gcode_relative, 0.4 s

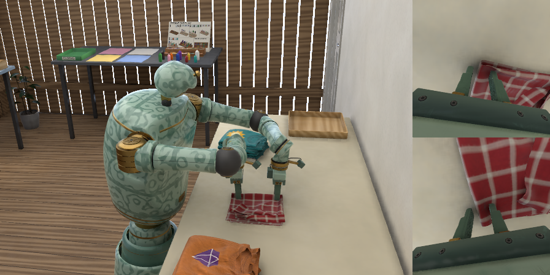R 370 85 17, 9 -1 -100, 25 -97 3, 32. L 517 121 19, -4 -3 -100, 24 -97 2, 32. Base. Camera 799 -1363 919, -33 86 -40, 94 35 -3

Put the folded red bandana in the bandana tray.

T1 G91 G1 X0.3 Y-0.6 Z-3.6 A-0.3 B-0.2 C0.0 S32.1
T2 G91 G1 X0.8 Y0.2 Z-5.6
